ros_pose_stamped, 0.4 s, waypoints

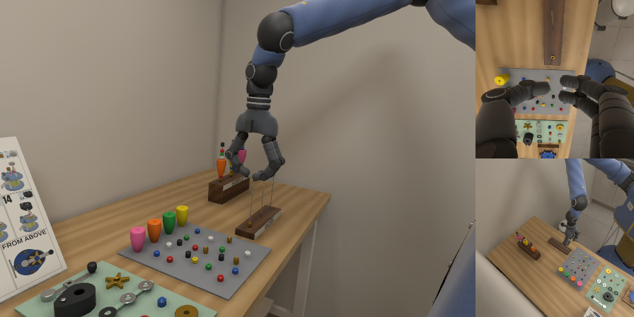R 657 -11 171, 0 0 -100, -88 -47 0, 15, tips 0 -19 159, 15 18 160, -15 18 160. Base. Camera 44 453 393, 81 -55 -22, -54 -84 7
pose: {position: {x: 0.6574, y: -0.0108, z: 0.1713}, orientation: {x: -0.859, y: 0.513, z: -0.001, w: 0.001}}
gripper: {position: 0.0146}
thumb: {thumb_x: 0.0000, thumb_y: -0.0194, thumb_z: 0.1588}
index: {index_x: 0.0152, index_y: 0.0176, index_z: 0.1601}
middle: {middle_x: -0.0152, middle_y: 0.0177, middle_z: 0.1603}
base: {forward: 0.0000, left: 0.0000, turn_left: 0.000}

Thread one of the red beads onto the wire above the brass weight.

pose: {position: {x: 0.5722, y: 0.0937, z: 0.1226}, orientation: {x: -0.859, y: 0.513, z: 0.001, w: -0.001}}
gripper: {position: 0.0143}
thumb: {thumb_x: 0.0000, thumb_y: -0.0193, thumb_z: 0.1588}
index: {index_x: 0.0152, index_y: 0.0177, index_z: 0.1600}
middle: {middle_x: -0.0152, middle_y: 0.0178, middle_z: 0.1602}
base: {forward: 0.0000, left: 0.0001, turn_left: 0.000}
